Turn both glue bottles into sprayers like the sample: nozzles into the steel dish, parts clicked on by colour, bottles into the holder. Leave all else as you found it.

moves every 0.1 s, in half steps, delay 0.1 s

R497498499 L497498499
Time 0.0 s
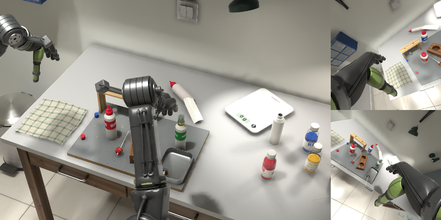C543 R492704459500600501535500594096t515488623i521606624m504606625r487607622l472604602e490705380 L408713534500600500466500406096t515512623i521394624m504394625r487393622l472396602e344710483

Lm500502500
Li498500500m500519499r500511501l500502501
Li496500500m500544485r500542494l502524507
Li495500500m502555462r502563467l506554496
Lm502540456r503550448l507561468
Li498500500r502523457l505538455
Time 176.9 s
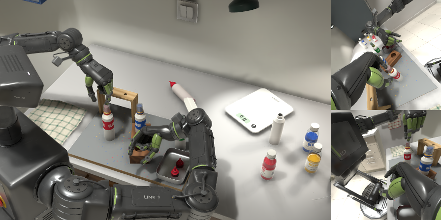C543 R480766488446564445426496567023t516520624i515574626m506543574r490540566l479539559e522744427 L447751538502599485410508542020t515478624i516430625m506457574r490460566l479461559e355726572

L496540501i499497501
L494540502i499496502
L494534502
L494524502i499495503
L494516502i498495503
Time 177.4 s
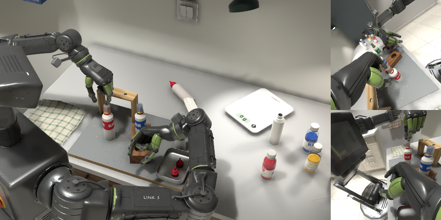C543 R479766488446564445426496567023t516520624i515574626m506543574r490540566l479539559e521744427 L447752538504599485410510542020t515478624i516430624m506457574r490460566l479461559e354726572

L496506499
L496500499i499496501
L497494499
L503490495503500503500i499500500
L510488491509500501500i500502500
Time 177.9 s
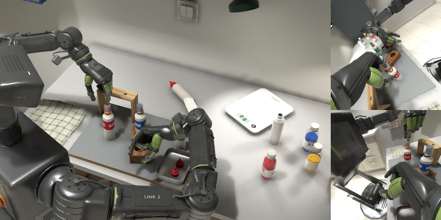C543 R480766489446564445426496567023t516520624i515574626m506543574r490540566l479539559e522744427 L446751539501599485410507543022t515478624i514425627m506457574r490460566l479461559e355725572

L516492484515500500500i501503499e523476501
L525494479520500498500i501503499e532472500
L523504480518500498500e530484501
L513518488510500499500e517500501
L505524496504500499500e503508501
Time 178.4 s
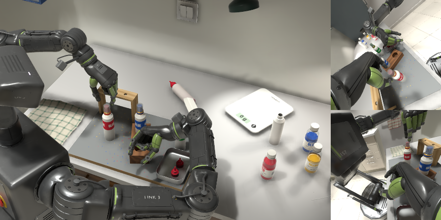C543 R480766488446564445426496567023t516520624i515574626m506543574r490540566l479539559e522745426 L451750535500600498410501543021t515478624i515428626m507457574r490460566l479461559e362720573

L499524498502500499500e503514501
L497516499e498508501
Le500504500
hold
L499496498
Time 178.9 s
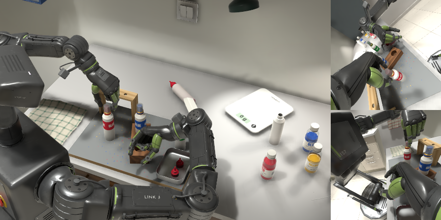C543 R480766489446564445426496567023t516520624i515574626m506543574r490540566l479539559e522744426 L452755535500600500410500543021t515478624i515428626m507457574r490460566l479461559e363723573

hold
hold
hold
hold
hold
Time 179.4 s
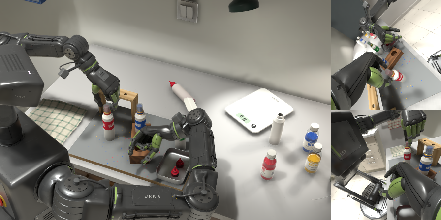C543 R480766488446564445426496567023t516520624i515574626m506543574r490540566l479539559e522744426 L452755535500600500410500543021t515478624i515428626m507457574r490460566l479461559e363723573

L497498497t500495500i500506500
L496496495
L496496495i500506500
Lt500496500i500506500
Lt500496500i501506500
Lt500496500i501507500
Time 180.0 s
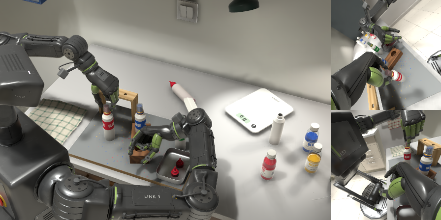C543 R480766488446564445426496567023t516520624i515574626m506543574r490540566l479539559e522744426 L452755535500600500410500543013t515473624i515434626m507457574r490460566l479461559e362723573

Lt500497499i501505498
Lt500490497i501510496m500500498r500499498l500499499
L499494498t501483495i502515494m500500497r500500497l501500497
L499488498t502482495i503516495m500500497l501500497
L499482498t502485496i502514496m500500497r500500497l501500497
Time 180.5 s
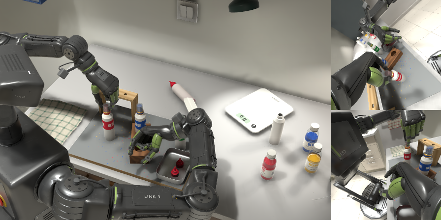C543 R480766488446564445426496567023t516520624i515574626m506543574r490540566l479539559e522744426 L452754535500600500410500543009t515471624i515439625m507456572r490460564l479461558e363722573

L497478499t501491498i501509498m500500497r500500497
L497478499t501493498i500507498m500500497l500500498
L499484498m500500497r500500497l500500498
L499492498m500500497l500499498
Lm500500497r500499498
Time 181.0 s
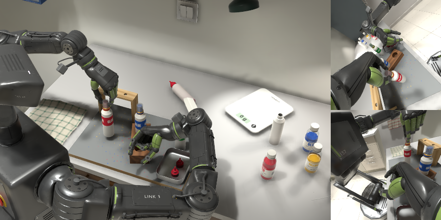C543 R480766488446564445426496567023t516520624i515574626m506543574r490540566l479539559e522744426 L452750534501600500410500543009t515471624i515439626m507456568r490460560l479461554e363721573

hold
Lm500499498r500499498l500499499
hold
hold
R501496489 L505488494502500499500r500498499
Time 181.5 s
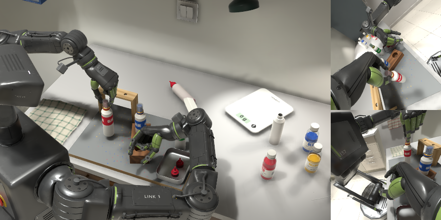C543 R480766488446564445426496567023t516520624i515574626m506543574r490540566l479539559e522744426 L452750534500600500410500543010t515471624i515439626m507455564r490459558l478459552e363721573

R505494475 L512476486503502501500
R509494455 L524462471503502501500
R513496441 L537456457502502499500
R515500434 L548460447501500497500e563464488
R515502436 L557468442499498496500
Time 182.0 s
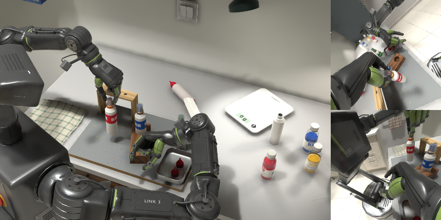C543 R481765482446564445426496567023t516520624i515574626m506543574r490540566l479539559e522744418 L456744531500600502410499544010t515471624i515439626m507455564r490457557l478459552e372716572

R512502452 L561486441496498495500
R505500469 L563502447
R501498485 L558512458497498499500t502491498i501508497
R499498496 L549514468t502492499i501507498
L531512480t502490498i502509497m500500499l500499499
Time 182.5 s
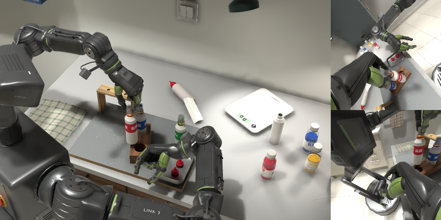C543 R485766469446564445426496567023t516520624i515574626m506543574r490540566l479539559e522743407 L475741515502600500410502543010t515471624i515439626m507455564r490457557l478459552e392711567

L515506489t501492498i501507498
L503502497498500501500e505496496
L497498499
L498496501499500498500
hold
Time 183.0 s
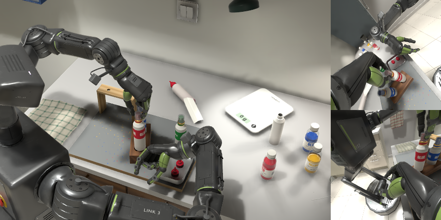C543 R485766469446564445426496567023t516520624i515574626m506543574r490540566l479539559e522743408 L480743512501600499410502543009t516471624i515438625m507455563r490457557l478458551e397711565

hold
hold
R496498501 L494498502
R497500503
hold
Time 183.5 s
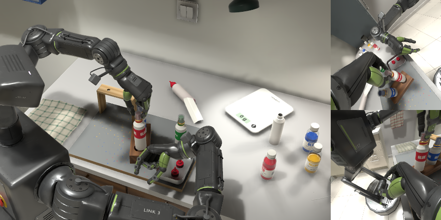C543 R485766469446564445426496567023t516520624i515574626m506543574r490540566l479539559e522743408 L480743512502600499410502543009t516471624i515438625m507455563r490457557l478458551e396711566

hold
hold
L497500499501500502500
L498502501
L498504501501500502500
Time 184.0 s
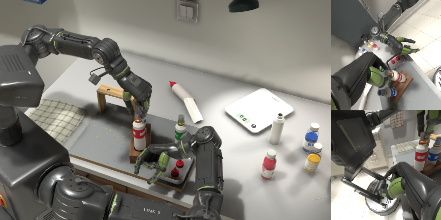C543 R485766469446564445426496567023t516520624i515574626m506543574r490540566l479539559e522743408 L480743512501600499410502543009t516471624i515438625m507455563r490457557l478458551e396711566

L498508501501500502500
L498510501
L498510501
L496508501500500500500t499493498m500500501
L496504501
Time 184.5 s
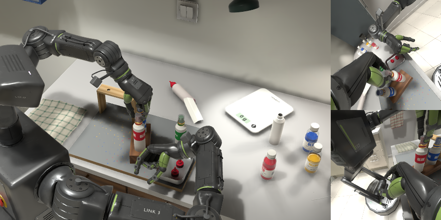C543 R485766469446564445426496567023t516520624i515574626m506543574r490540566l479539559e522743408 L480746512500600499410500543009t516471624i515438625m507455563r490457557l478458551e397712566

hold
L497498499
hold
hold
L498504501
L498512501
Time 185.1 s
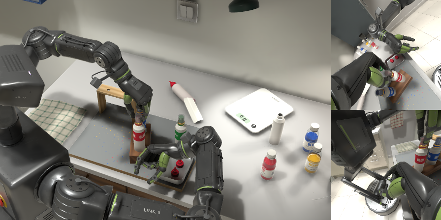C543 R485766469446564445426496567023t516520624i515574626m506543574r490540566l479539559e522743408 L480746512500600499410500543010t515471624i515438625m507455564r490457557l478458551e397713566

L496520501
L496524499
L497522499t502492498
L498516501
hold
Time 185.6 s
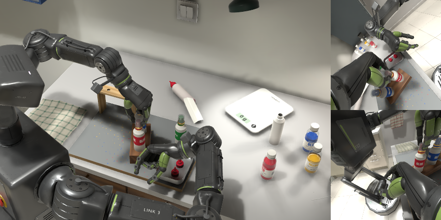C543 R485766469446564445426496567023t516520624i515574626m506543574r490540566l479539559e522743408 L480752512500600499410500543010t515471624i515438625m507455564r490457557l478458551e397716566

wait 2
Lt500496499i500504499
Lt499500500i500501500
Lt500502500i500498500
Lt500504500i500496500
Lt500507500i500491500m500500502r500501502l500501501
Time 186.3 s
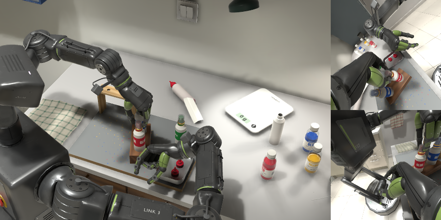C543 R485766469446564445426496567023t516520624i515574626m506543574r490540566l479539559e522743408 L480753513500600499410500543012t515473624i515437626m507455564r490457557l478458551e397716566

Lm500502504r500502504l501502505
Lt500502500i500495500m499500506r500501503l500501503
Lm499500506r500503504l501502503
L496498499t500499500m500500506r500501505l501502503
hold
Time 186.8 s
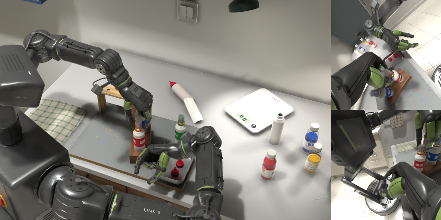C543 R485766469446564445426496567023t516520624i515574626m506543574r490540566l479539559e522743408 L480753513500600499410500543021t515478624i515428626m506456570r490459561l478460555e397716566

L496498501i500501500m500500502r500499503l500500502
L496498501l500500501
Lr500500501l500500501
L496494501m500500501l500500501
L494486502
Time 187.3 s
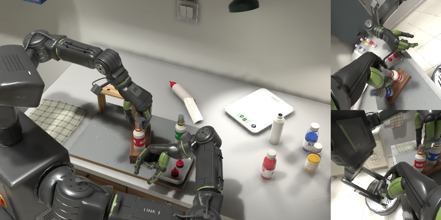C543 R485766469446564445426496567023t516520624i515574626m506543574r490540566l479539559e522743408 L480753513500600499410500543020t515478624i515429626m506456574r490460565l479462558e396716567

L494472502l500499501
L488460502
L476452503
L457448509t500508500i500492500
L436450516e448476514
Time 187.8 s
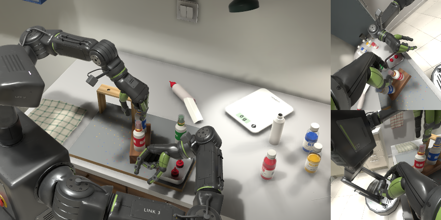C543 R485766469446564445426496567023t516520624i515574626m506543574r490540566l479539559e522743408 L476744513500600499410500543020t515478624i515428626m506456574r490460566l478461560e395713567

L424452520e436478516
L424454520e435482514
L438460516
L457470509
L477482505
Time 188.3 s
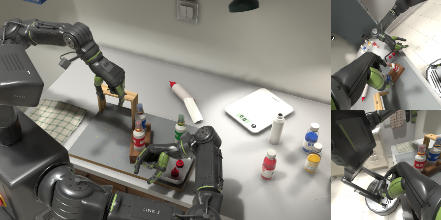C543 R485766469446564445426496567023t516520624i515574626m506543574r490540566l479539559e522743408 L458732518501600499410501543032t515485624i515421626m506456575r490460566l478461560e379708570

L490490501
hold
hold
hold
hold
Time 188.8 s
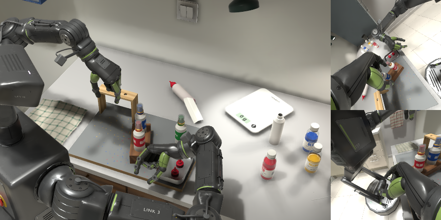C543 R485766469446564445426496567023t516520624i515574626m506543574r490540566l479539559e522743408 L456730518500600499410500543032t515486624i515421626m506456575r490460566l478461560e376707570

hold
hold
hold
hold
hold
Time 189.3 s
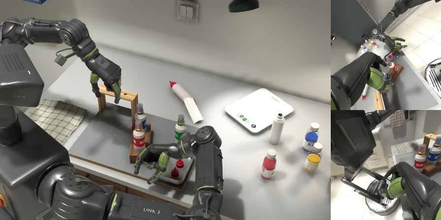C543 R485766469446564445426496567023t516520624i515574626m506543574r490540566l479539559e522743408 L456730518500600499410500543032t515486624i515421626m506456575r490460566l478461560e376707570

done
